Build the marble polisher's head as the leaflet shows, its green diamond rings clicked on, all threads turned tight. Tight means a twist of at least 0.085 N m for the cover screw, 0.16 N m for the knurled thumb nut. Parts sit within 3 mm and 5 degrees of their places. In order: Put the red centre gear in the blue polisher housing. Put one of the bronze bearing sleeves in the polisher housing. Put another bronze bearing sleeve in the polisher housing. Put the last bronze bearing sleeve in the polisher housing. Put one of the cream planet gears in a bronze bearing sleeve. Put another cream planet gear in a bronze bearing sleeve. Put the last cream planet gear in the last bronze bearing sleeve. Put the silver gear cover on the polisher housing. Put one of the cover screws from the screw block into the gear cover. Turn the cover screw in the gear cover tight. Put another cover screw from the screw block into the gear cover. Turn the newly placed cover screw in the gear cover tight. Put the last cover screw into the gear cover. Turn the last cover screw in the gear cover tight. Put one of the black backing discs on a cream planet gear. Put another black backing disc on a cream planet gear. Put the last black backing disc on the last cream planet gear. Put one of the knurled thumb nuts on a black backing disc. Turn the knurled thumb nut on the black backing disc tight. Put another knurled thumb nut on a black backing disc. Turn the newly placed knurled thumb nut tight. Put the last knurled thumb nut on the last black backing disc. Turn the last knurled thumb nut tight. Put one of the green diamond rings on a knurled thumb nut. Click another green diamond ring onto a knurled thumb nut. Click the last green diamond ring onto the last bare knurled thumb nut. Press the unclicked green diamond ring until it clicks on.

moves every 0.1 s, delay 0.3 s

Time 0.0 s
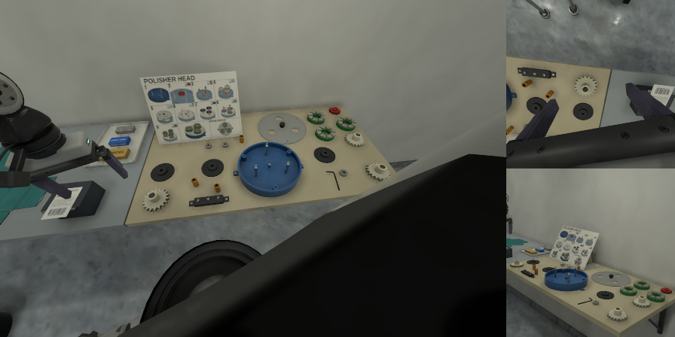C552 R405586306500600500411500454110e410545217

hold
B503498497
B509493491
B518486482
B528479473
B536472465
B542466458
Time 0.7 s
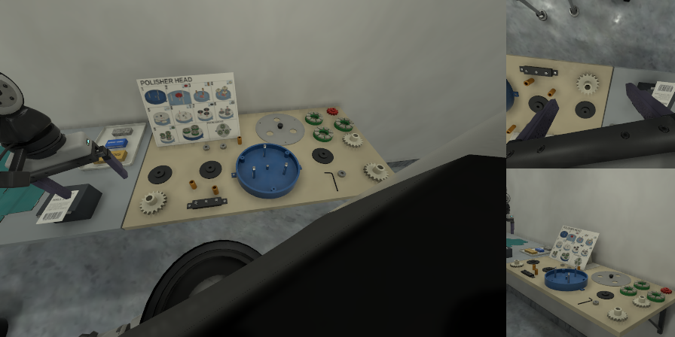C552 R405586306500600500411500454110e410545215

B547462453
B550460450
B552459448
B552458448
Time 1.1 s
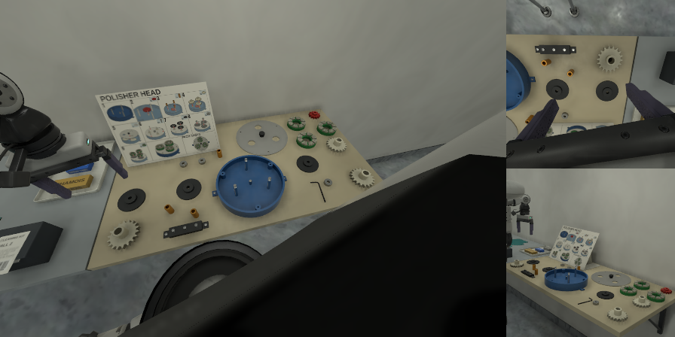C552 R405586306500600500411500454110e409545212

B550459450
B546462453
B541467458
B535473464
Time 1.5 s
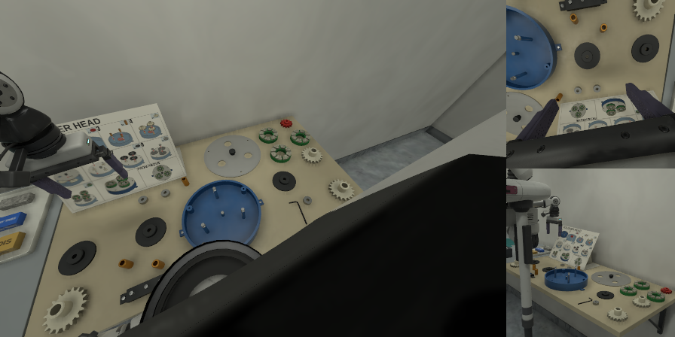C552 R405586306500600500411500454110e409545211

B528479472
B519486481
B510493491
hold
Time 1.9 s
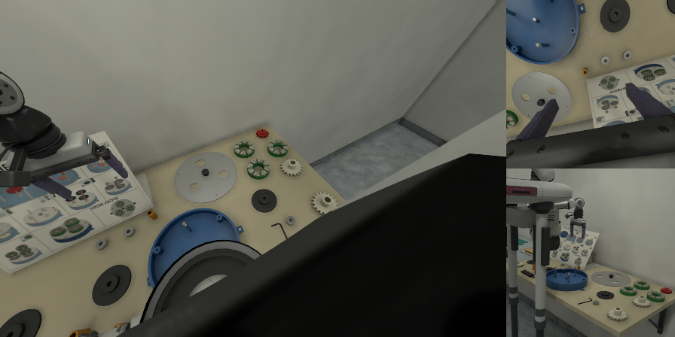C552 R405586306500600500411500454110e409545213

hold
hold
hold
R502501502500500500460
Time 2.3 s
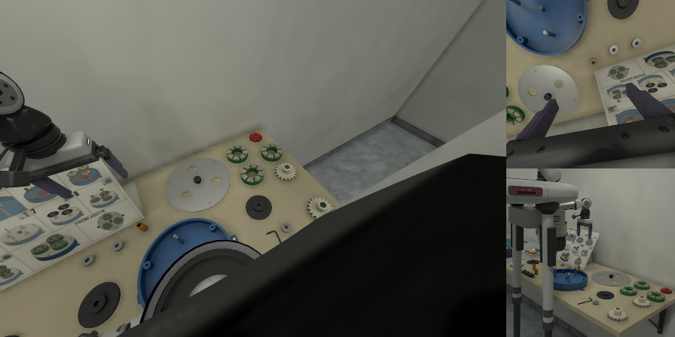C552 R405586306500600500411500454110e410545217

R510505512500500500460
R521509523501500501460
R529513533
R533515537501500500464
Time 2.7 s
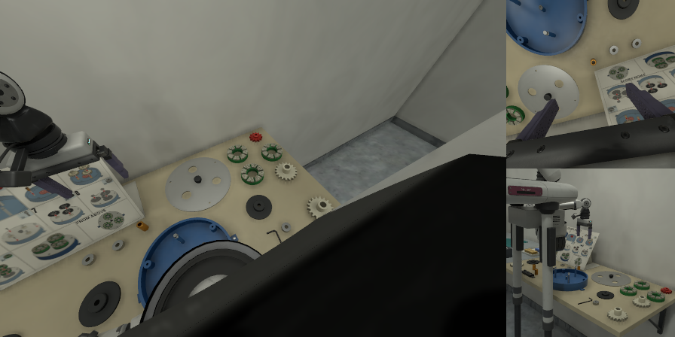C552 R405586307500600500411500454110e410545217

R535515539501500500500
R535516538e495496540
R535515539502500501500e497496541
R534515539e498499543
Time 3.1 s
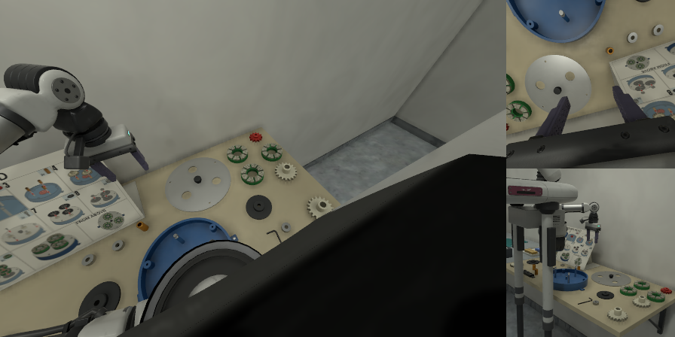C552 R418592320499600501411500454070e407544228

R534515539502500500500e500500545
R535516538
R535516538502500501500
R534515539
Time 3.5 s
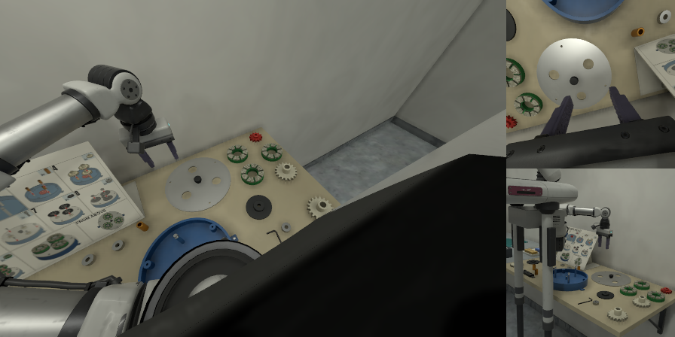C552 R433598337498600502411499453060e405543247

R534515539
R535516538501500500500
R535516538502501500500
R534515538502501501500
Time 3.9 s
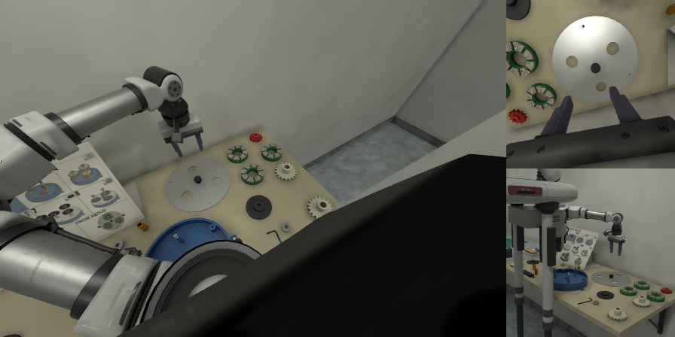C552 R448605353497600504412499453060e408544267

R534515539502500501500
R535515539
R534515539
R534515538502500501500
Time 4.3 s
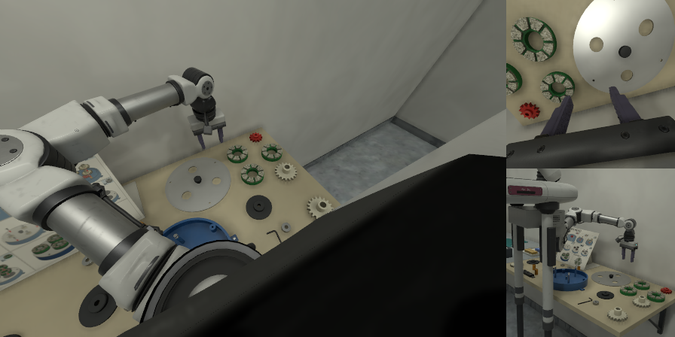C552 R463612370496600506411499454060e414547288

R534516538
R534516538
R534516539502500500500
R534516539
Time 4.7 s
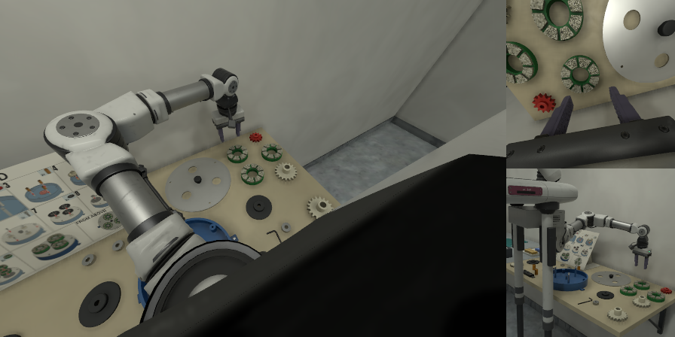C552 R478618386495600507411499454060e426552306

R534517538502500501500
R532518537
R526518531
R519516524
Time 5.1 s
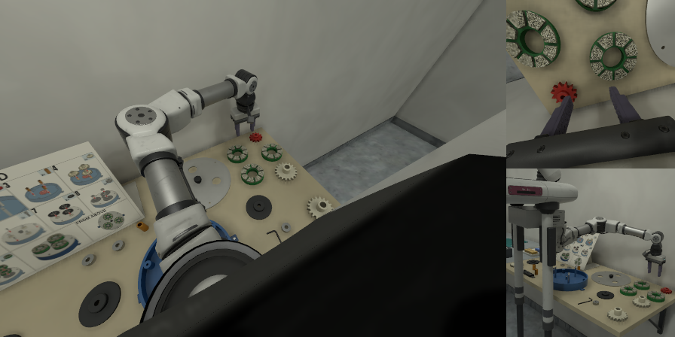C552 R493625402495600509412500453060e442558321

R511513515
R505510508501501500500
R501505503
R500502501501500500500
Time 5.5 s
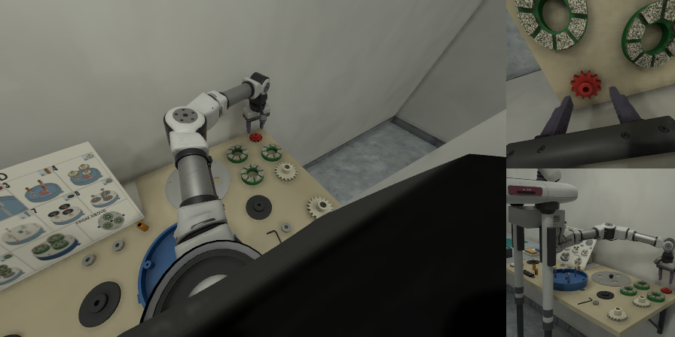C552 R503632414495599509412500453060e459565331

R499500500
hold
hold
hold
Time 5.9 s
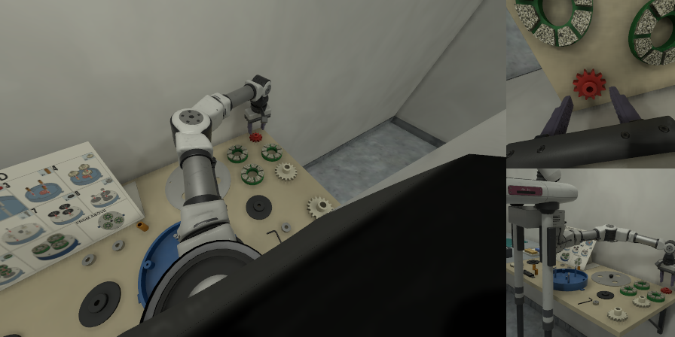C552 R504635416494599510411500454060e461567332

R501509502
R501519503
R501521503
R500517503
R500511502
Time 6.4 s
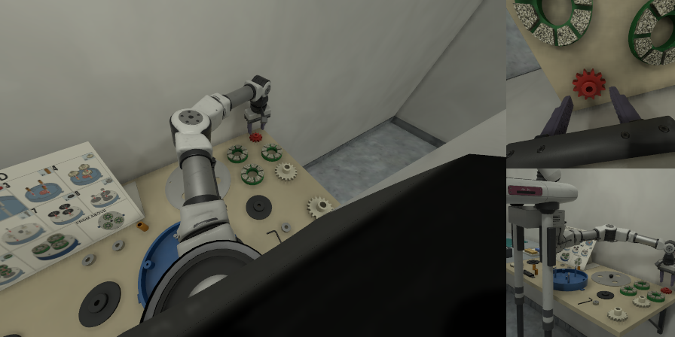C552 R504636416495599511411500454060e461568332

R500508501
R499504500
hold
hold
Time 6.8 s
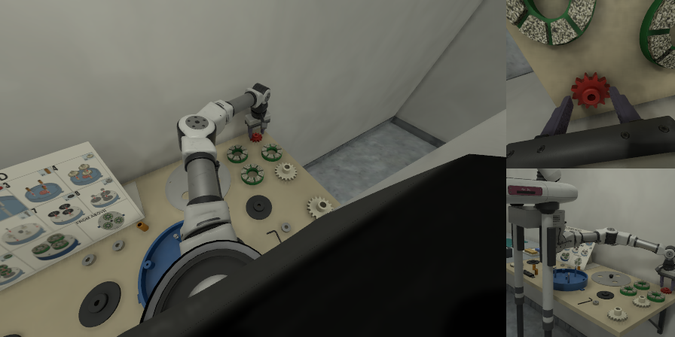C552 R504643417495599510411500454060e463572333

R500500500500500500460
R500500500500500500460
R500500500500500500460
hold
R500500500500500500460
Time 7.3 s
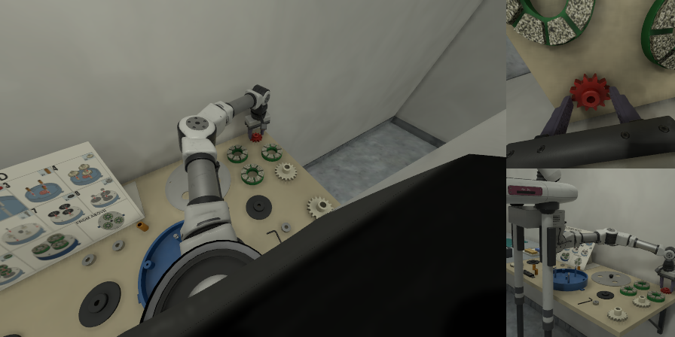C552 R504644417495599510411500454060e463572333

R500500500500500500464
hold
hold
hold
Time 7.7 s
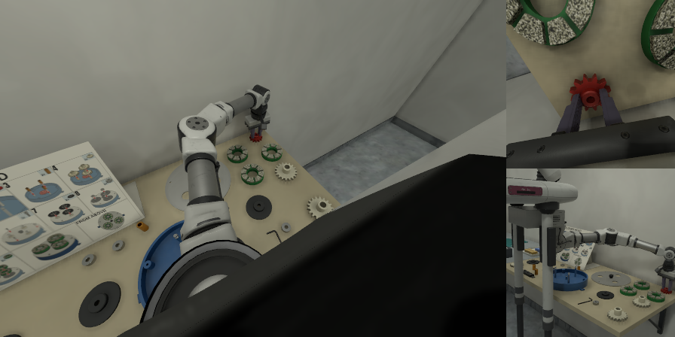C552 R504644417495599510411500454029e463572333

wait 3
R499483496
R497467490
R488463478
R478471466
R471481458
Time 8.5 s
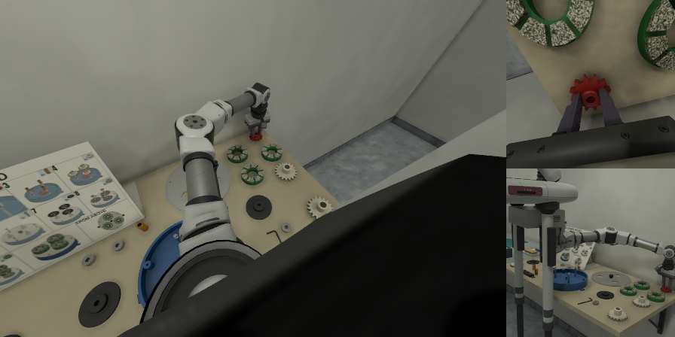C552 R503640416495599511411500454029e462571332

R468490455
R467496455
R467498456
R472499463
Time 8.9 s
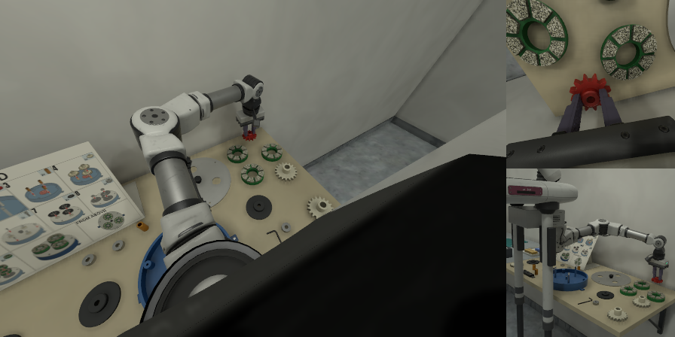C552 R494629401494599511411500454029e446561324

R479500472
R489501485
R496500495500499500500
R500500499
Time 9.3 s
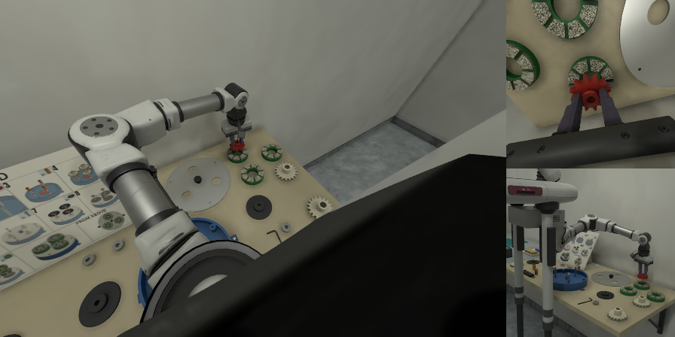C552 R481628385494599511411500454029e429556310

hold
B499500500
B492501500
B480502500
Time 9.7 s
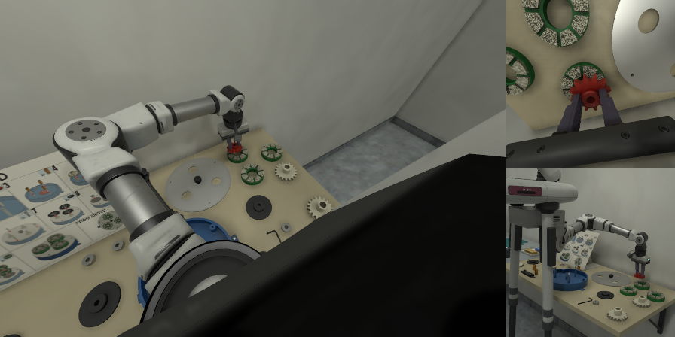C552 R479628382494599511412500453029e425555307

B465503501
B453504501
B444505500
B440505500
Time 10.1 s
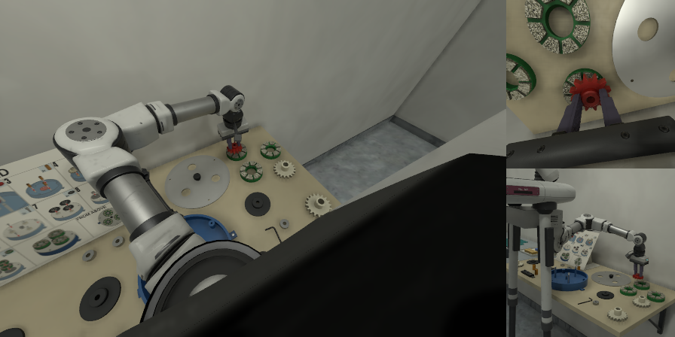C552 R479629382494599510412500453029e425555308

B439505500
B442505501
B450505500
B461504500
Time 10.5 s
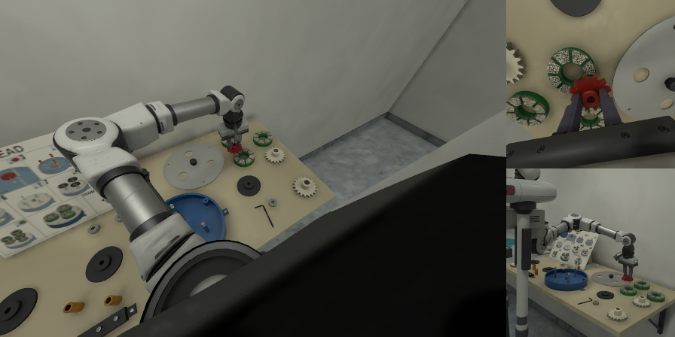C552 R479628382494599511412500453029e424555310

B473502500
B487501501
hold
hold
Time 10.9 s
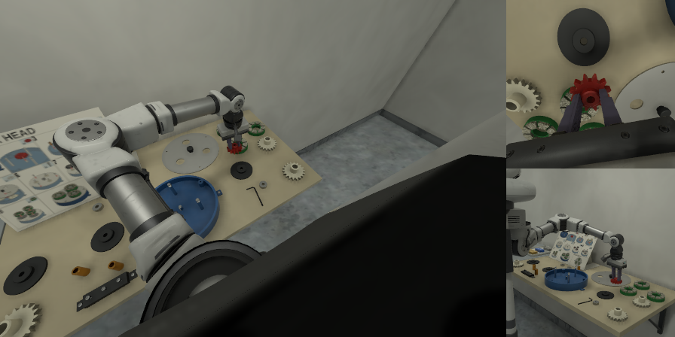C552 R479628382494599511412500453029e425556308

hold
hold
hold
hold
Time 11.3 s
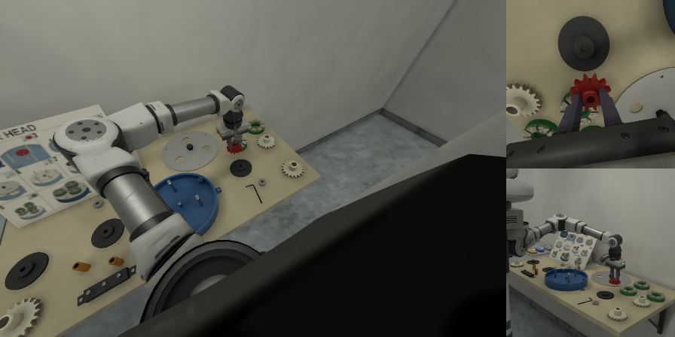C552 R479629382494599511412500453029e426555306

R490500486
R479499471
R471498460
R469498457
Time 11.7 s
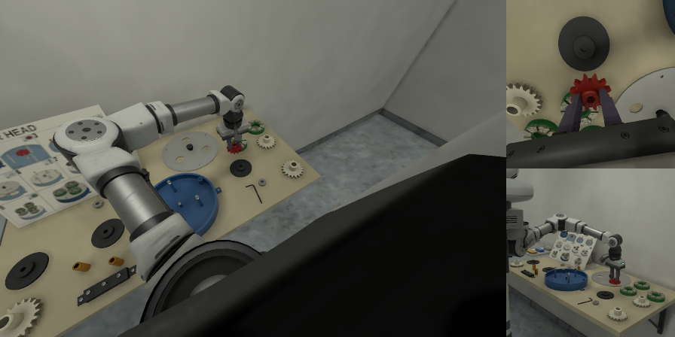C552 R479628382494599511412500453029e425555306

R468499455
R467500454
R467499454
R467499455500499500500
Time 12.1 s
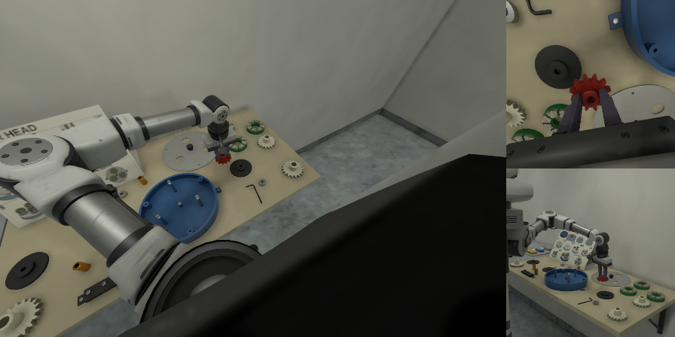C552 R466628365494599511412500453029e415553291

R467499455
R467500455
R468501455
R469502457
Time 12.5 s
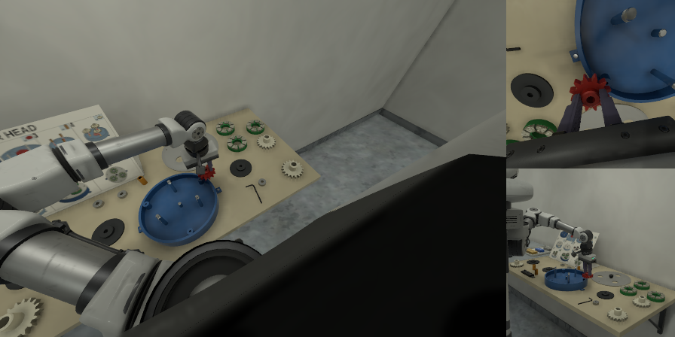C552 R452628345494599511412500452029e406550269

R473504462
R478507470
R486509482
R493508491
